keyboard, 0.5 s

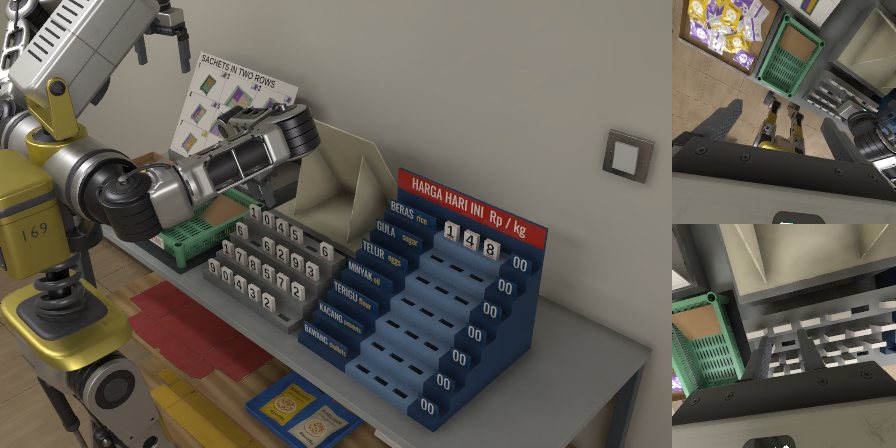R -182 850 1487, 20 96 19, 71 -1 -71, 37. L -393 573 1614, 0 100 0, 88 0 -47, 110. Base. Camera 1043, -1 53 85, 100 2 0

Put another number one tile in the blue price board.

R> a27 f23 w34 j1
